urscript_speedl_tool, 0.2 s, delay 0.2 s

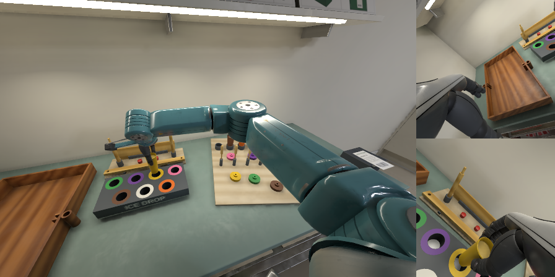R -225 364 419, 0 100 0, -30 0 96, 32, tips 15 22 124, 24 69 125, 6 69 125. L -485 187 -104, 0 100 0, 62 0 -79, 96, tips 15 12 123, 21 -106 124, 4 -106 125. Base. Head -38 33. Camera 502, 0 54 84, 100 0 0

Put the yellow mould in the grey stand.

speedl(in_tool([-0.002, -0.003, 0.027, -0.01, -0.03, 0.00]), a=5) # right
rq_move(210) # right
set_thumb([0.000, 0.000, 0.000]) # right
set_index([0.000, 0.000, 0.000]) # right
set_middle([0.000, 0.000, 0.000]) # right
speedl(in_tool([0.000, 0.000, 0.000, 0.00, 0.00, 0.00]), a=5) # left
rq_move(0) # left
set_thumb([0.000, 0.000, 0.000]) # left
set_index([0.000, 0.000, 0.000]) # left
set_middle([0.000, 0.000, 0.000]) # left
set_base([0.000, 0.000, 0.00])
set_head([0.00, 0.00])
